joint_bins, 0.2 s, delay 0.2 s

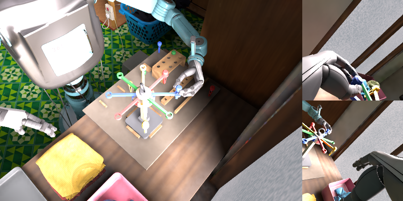R joints 58 86 -33 124 101 -50 -3, 447 -282 353, 26 22 -94, 72 61 34, 96, tips 15 -12 123, 21 106 124, 4 106 125. L joints 57 48 -49 76 140 -42 11, 599 184 281, -10 -99 -9, -99 10 8, 15, tips 14 -31 124, 21 -62 125, 4 -60 125. Torso joints 321. Base. Camera 879 -238 991, -37 37 -85, 68 73 2

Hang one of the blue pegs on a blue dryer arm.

128 128 128 128 128 128 128 255 128 128 128 128 128 128 128 128 128 128 128 128 128 128 128 128 0 128 128 128 128 129 128 128 128 128 128 128 128 128
